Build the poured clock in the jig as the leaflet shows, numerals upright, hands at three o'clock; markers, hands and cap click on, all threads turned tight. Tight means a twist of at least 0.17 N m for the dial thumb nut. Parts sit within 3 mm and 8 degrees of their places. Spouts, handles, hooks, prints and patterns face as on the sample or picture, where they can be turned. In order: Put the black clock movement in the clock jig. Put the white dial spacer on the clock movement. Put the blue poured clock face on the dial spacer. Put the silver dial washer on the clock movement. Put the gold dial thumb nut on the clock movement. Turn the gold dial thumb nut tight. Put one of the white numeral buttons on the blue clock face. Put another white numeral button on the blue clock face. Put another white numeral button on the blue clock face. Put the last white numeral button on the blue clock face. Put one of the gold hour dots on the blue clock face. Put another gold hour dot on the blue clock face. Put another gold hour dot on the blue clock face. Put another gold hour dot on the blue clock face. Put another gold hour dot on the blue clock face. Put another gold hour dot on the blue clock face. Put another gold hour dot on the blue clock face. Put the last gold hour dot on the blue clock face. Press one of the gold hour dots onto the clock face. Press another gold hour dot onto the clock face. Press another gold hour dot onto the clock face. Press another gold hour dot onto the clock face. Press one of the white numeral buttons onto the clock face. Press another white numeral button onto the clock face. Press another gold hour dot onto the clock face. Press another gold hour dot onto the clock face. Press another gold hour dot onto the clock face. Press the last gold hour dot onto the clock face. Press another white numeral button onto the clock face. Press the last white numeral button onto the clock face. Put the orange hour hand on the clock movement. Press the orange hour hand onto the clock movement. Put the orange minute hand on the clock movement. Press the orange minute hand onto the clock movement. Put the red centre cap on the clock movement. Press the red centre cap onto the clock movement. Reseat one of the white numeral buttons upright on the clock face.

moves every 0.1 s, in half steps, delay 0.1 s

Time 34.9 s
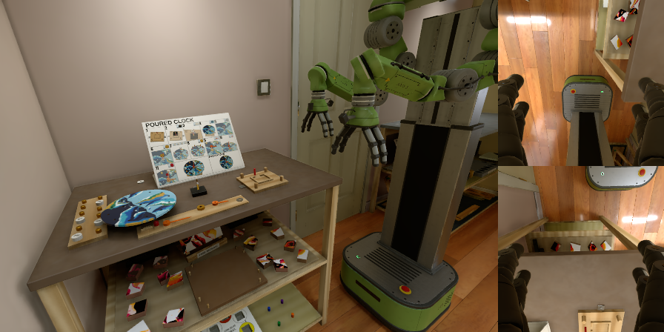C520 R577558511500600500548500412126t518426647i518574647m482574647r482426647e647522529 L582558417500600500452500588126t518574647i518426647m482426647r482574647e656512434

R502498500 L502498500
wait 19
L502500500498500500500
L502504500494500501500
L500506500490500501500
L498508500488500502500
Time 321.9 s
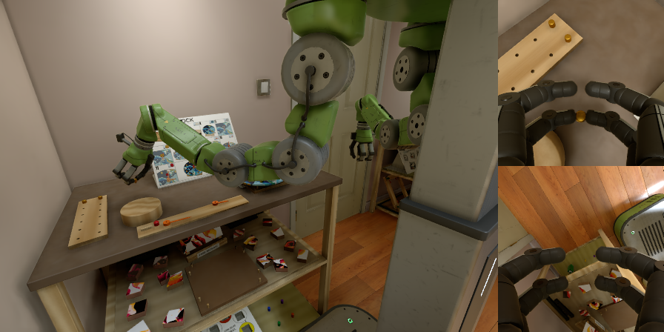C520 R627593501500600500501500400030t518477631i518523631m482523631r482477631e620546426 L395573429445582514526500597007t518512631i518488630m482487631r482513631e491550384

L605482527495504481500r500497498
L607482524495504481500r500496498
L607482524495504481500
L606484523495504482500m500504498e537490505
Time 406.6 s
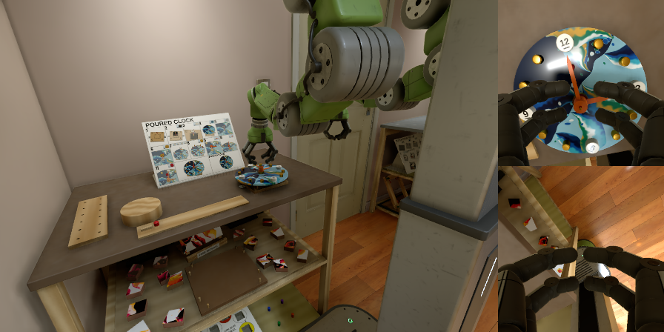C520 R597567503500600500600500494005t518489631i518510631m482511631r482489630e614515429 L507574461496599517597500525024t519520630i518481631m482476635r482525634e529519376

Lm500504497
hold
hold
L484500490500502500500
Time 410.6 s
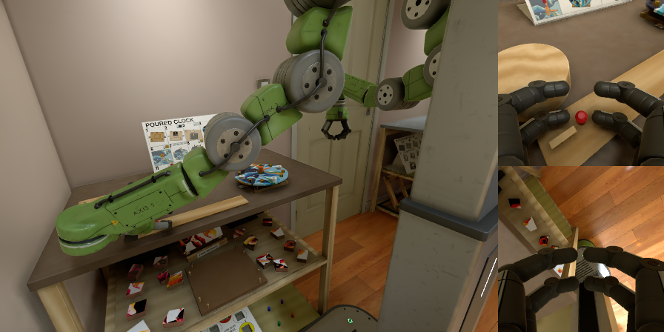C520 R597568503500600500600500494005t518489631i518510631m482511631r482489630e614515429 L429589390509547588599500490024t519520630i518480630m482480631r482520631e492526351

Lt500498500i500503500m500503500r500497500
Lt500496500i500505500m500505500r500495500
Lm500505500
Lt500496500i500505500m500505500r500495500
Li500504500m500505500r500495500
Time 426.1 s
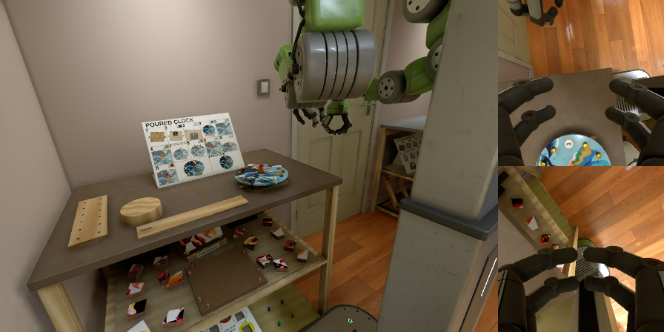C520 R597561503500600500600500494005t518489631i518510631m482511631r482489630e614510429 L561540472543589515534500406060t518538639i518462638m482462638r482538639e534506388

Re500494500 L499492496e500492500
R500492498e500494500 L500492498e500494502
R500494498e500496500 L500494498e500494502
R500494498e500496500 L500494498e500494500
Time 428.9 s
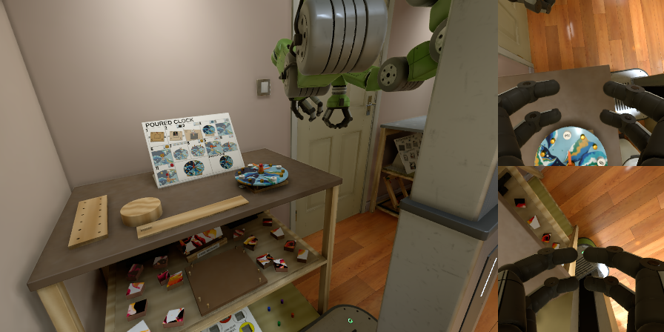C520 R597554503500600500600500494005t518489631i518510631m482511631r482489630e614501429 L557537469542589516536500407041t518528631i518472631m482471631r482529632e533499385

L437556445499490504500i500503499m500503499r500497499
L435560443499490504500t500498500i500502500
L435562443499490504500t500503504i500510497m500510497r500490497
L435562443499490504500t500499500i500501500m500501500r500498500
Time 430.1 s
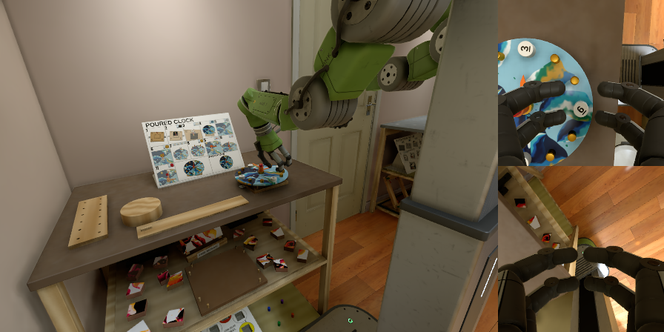C520 R597554503500600500600500494005t518489631i518510631m482511631r482489630e614501429 L523576440533593519551499414032t518524631i518476630m482476630r482524630e534512358

L499516496
L502504498
L502500498
hold
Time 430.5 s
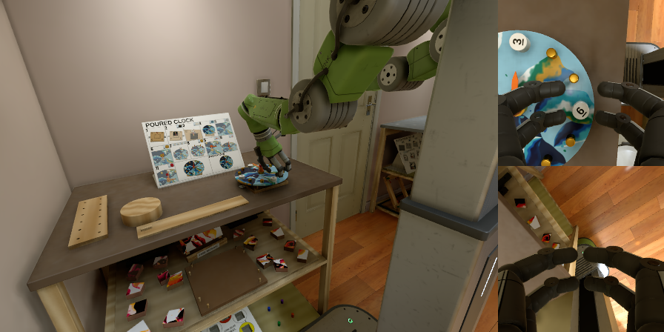C520 R597554503500600500600500494005t518489631i518510631m482511631r482489630e614501429 L523579440532593519552500414032t518524631i518476630m482476630r482524631e534513358

L500502498e500490500
L502512498
L502520498
L502524498
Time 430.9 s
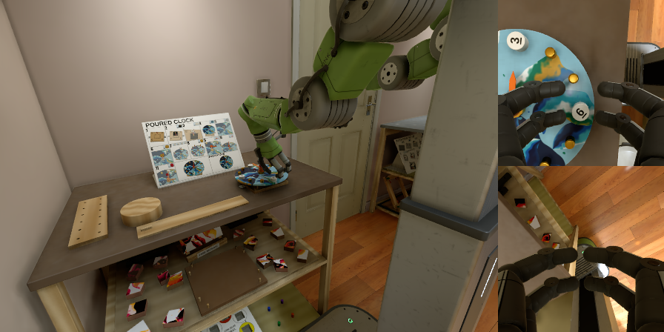C520 R597554503500600500600500494005t518489631i518510631m482511631r482489630e614500429 L523581440532593519552500414032t518524631i518476630m482476630r482524631e534512359

L502520500
L502512498
hold
hold
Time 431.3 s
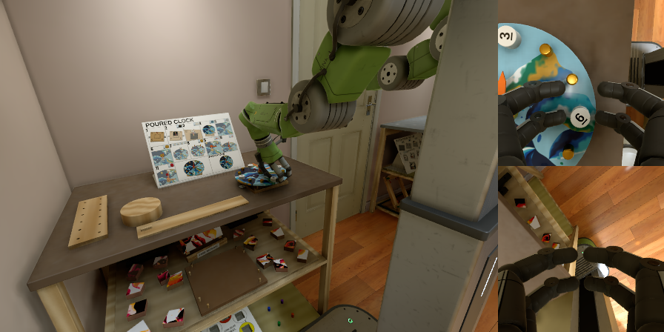C520 R597554503500600500600500494005t518489631i518510631m482511631r482489630e614500429 L523584440532593519552500414032t518524631i518476630m482476630r482524631e534514359

Lt500496500i500503500m500503500r500497500
Lt500495500i500505500m500505500r500495500
hold
Lt500497500i500505500m500504500r500500499
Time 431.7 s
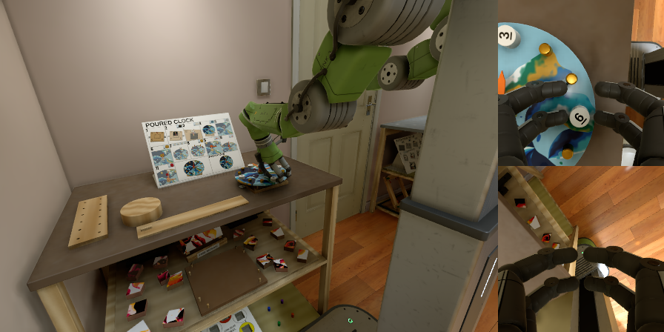C520 R597554503500600500600500494005t518489631i518510631m482511631r482489630e614500429 L523584440532593519552500414025t518520631i518479630m482479630r482522631e534514359

Lt500498500i500504501m500504501r500501500
Lt500498500m500500501
Lt500502500i500501500m500501500r500499500
Lt500497497i500508495m500509495r500489495
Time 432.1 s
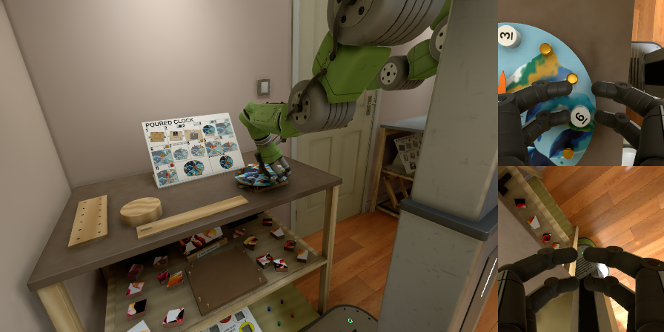C520 R597554503500600500600500494005t518489631i518510631m482511631r482489630e614500429 L523584440532593519552500414018t518518631i518483631m482481631r482523631e534514359

Lt500490493i500518488m500519489r500479489
Lt500483489i500525482m500527481r500470481
Lt500487492i500519487r500471481
Lt500495498i500507497m500522486r500480488
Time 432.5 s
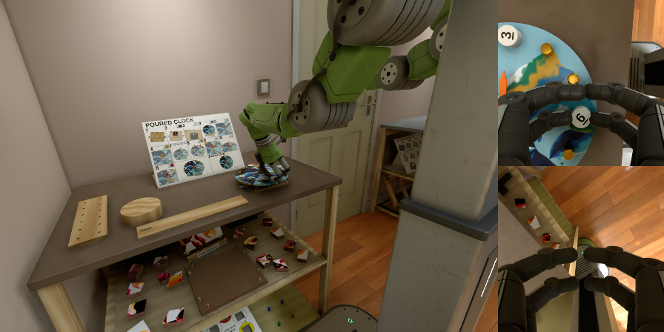C520 R597554503500600500600500494005t518489631i518510631m482511631r482489630e614500429 L523584440532593519552500414000t518510625i518497622m482484629r482517628e534514359

L500498498502498502500t500507506i500487508m500500502r500498503
L500498500500492500500
L500498500500486500500
L500500500500484500500i500494503r500497502
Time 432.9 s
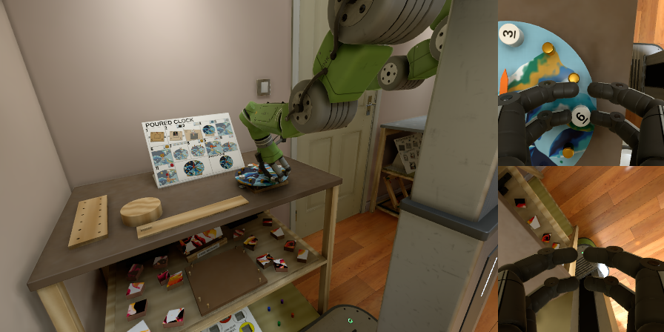C520 R597554503500600500600500494005t518489631i518510631m482511631r482489630e614500429 L523584440531593521555500417012t518515630i518487629m482483631r482518631e534514358

L500502500500486500500r500497501
L500500500500492500500m500502499r500497500
hold
Lm500503499r500497499
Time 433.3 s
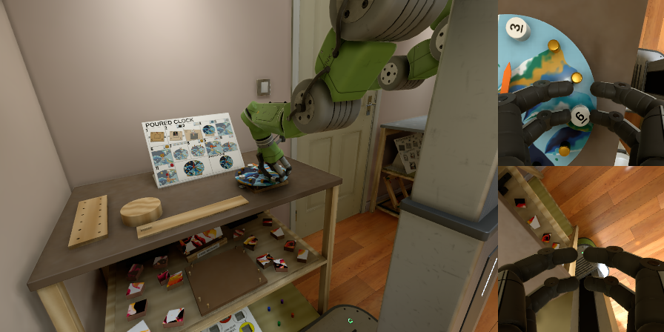C520 R597554503500600500600500494005t518489631i518510631m482511631r482489630e614500429 L523584441529593523562500421017t518517630i518484631m482482632r482517632e535513357

hold
R497500496500498500500t500503500i500497500m500497500r500503500 Lm500504499
R481502493500494502500t500505500i500495500m500495500r500505500 Lm500504498
R459504486502490502500m500495500 Lr500496498
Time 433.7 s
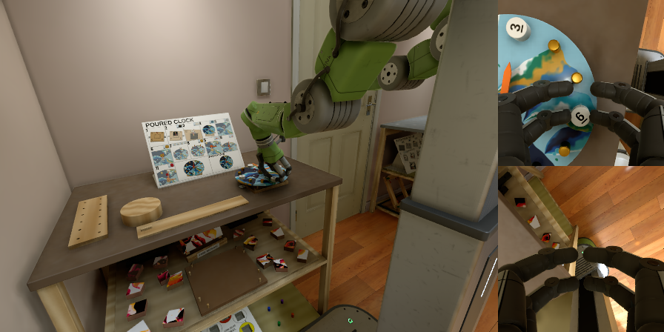C520 R596554503500600500600500495003t518491631i518509631m482509631r482491630e614500429 L523584441529593523562500421017t518517630i518484631m482482632r482517632e535513357

R436506477502484500500t500502500i500498500m500498500r500502500 Lm500504498
R415510470502478500500t500505497i500491495m500491495r500509495 Lm500505498
R404512468502474502500t500507495i500488493m500489493r500511493 L500500498r500496498
R400512466504472501500t500503498i500495497m500495497r500505497
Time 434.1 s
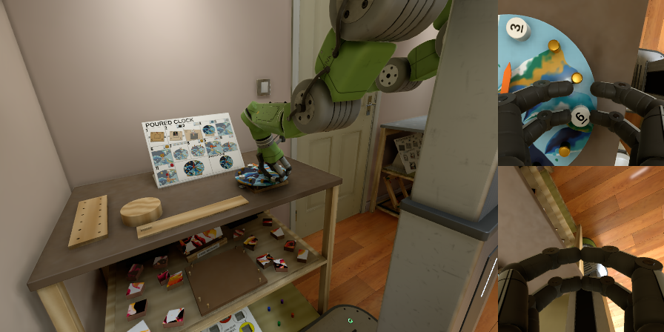C520 R583556499500600501600500507000t518494631i518507631m482506631r482494630e612502427 L523584441529593523562500421017t518517630i518484631m482483631r482517631e535513357

R400512466504474501500t500501499i500497499m500497499r500503499 Lm500505497
R400512466503474504500i500498499r500502499 Lr500495498
R400512466503474504500t500501499m500498499 Lm500505497
R402512466503474504500i500498498
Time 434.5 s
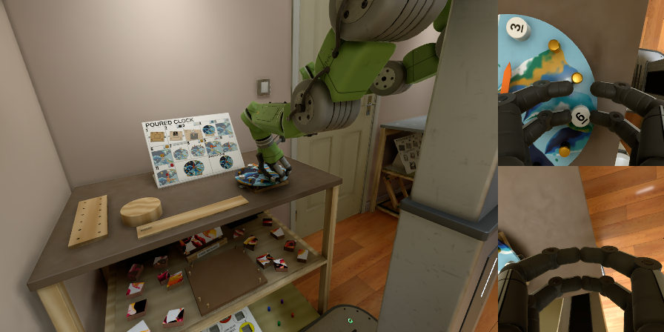C520 R561559492499600504596500527000t518493630i518506631m482506631r482494630e606504428 L523584441529593523562500421017t518517630i518484631m482483631r482517631e535513357

R402512464503474504500m500498498 Lm500506498r500495498
R402512464503476504500
R408512465502480502500 Lm500506497r500494497
R416512466502484502500
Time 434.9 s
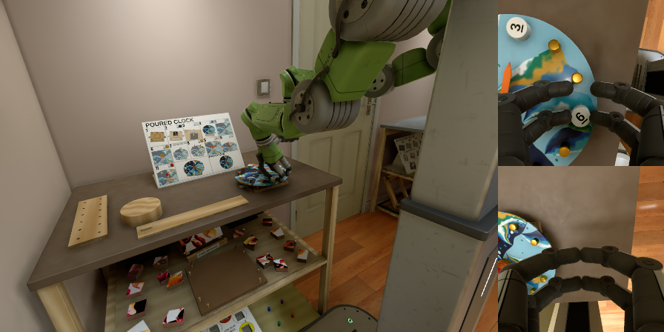C520 R537562484497600505589500546000t518493630i518506630m482507630r482494630e598504430 L523584441529593523562500421017t518517630i518484631m482483631r482517631e535513357

R426510467503488504500t500501499
R434508467501492504500
R438508467500496502500 Lm500506497
R440510466 Lm500507497
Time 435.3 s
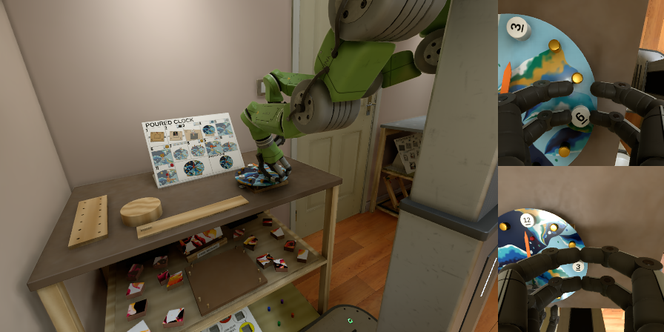C520 R521565477496600506585500553000t518493630i518506630m482507630r482494630e589504431 L523584441529593523562500421017t518517630i518484631m482483631r482517631e535513357

R440510466
R444510464 Lr500493497
R452510465
R464512465r500502499
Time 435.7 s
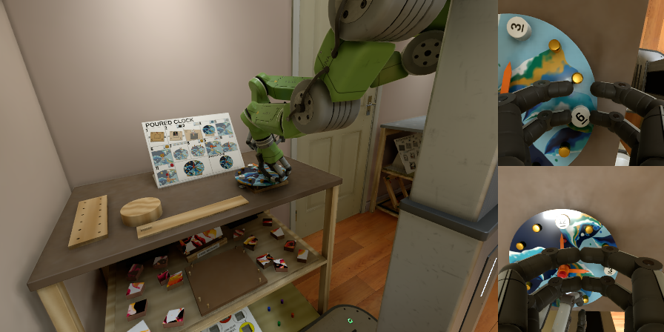C520 R508567469497600506585499553000t518493630i518506630m482507630r482494630e580503431 L523584441529593523562500421017t518517630i518484631m482483631r482517631e535513357

R483514468
R500514474
R511514476 Lm500508497
R511512480
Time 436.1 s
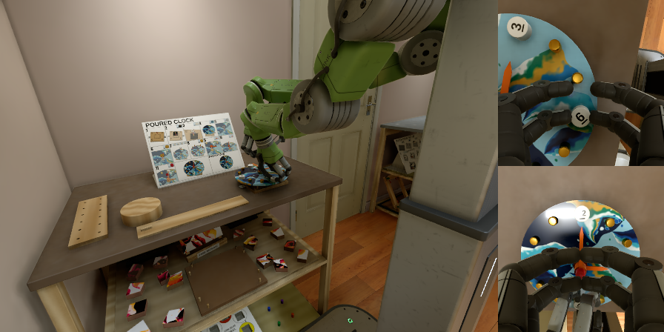C520 R505571463496600506585500553000t518493630i518506630m482507630r482494630e578504429 L523584441529593523562500421017t518517630i518484631m482483631r482517631e535513357

R506504489
R503500495 Lr500492497
hold
hold
R502508498 Lm500504498r500496499
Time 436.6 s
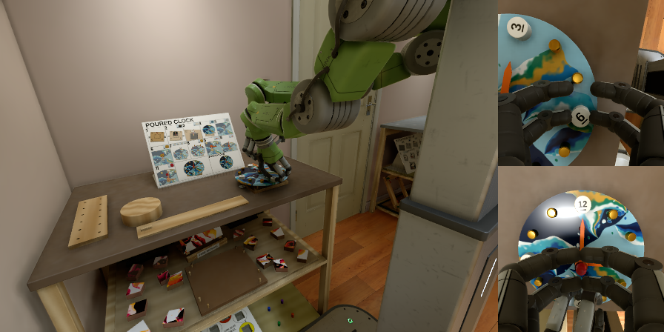C520 R506572461496600506585500553000t518493630i518506630m482507630r482494630e579506427 L523584441529593523562500421017t518517630i518484631m482483631r482517631e535513357

R504518497 Lt500497498i500505497m500507497r500494497
R504524497 Lt500493496i500511494m500512494r500488494
R504524497 Lt500489494i500517491m500518490r500482490
R504524497 Lm500519489r500482489
